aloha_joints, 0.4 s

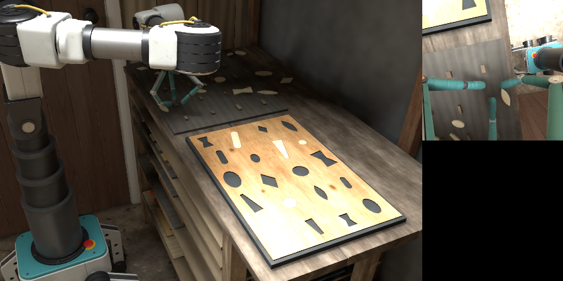R joints 92 36 -101 130 81 -84 -43, 443 -56 31, 2 -3 -100, -74 67 -3, 34, tips 0 -23 167, 20 12 168, -20 12 168. Torso joints 336. Base. Camera 32 -1200 716, 35 75 -56, 91 -42 0
[1.611, 0.629, -1.756, 2.273, 1.420, -1.464, -0.743, 0.19, 0.000, -0.023, 0.167, 0.020, 0.012, 0.168, -0.020, 0.012, 0.168, 0.336, 0.000, 0.000, 0.000]

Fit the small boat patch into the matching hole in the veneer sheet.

[1.567, 0.491, -1.775, 2.257, 1.371, -1.450, -0.609, 0.19, 0.000, -0.022, 0.166, 0.020, 0.012, 0.168, -0.020, 0.012, 0.168, 0.337, 0.000, 0.000, 0.000]
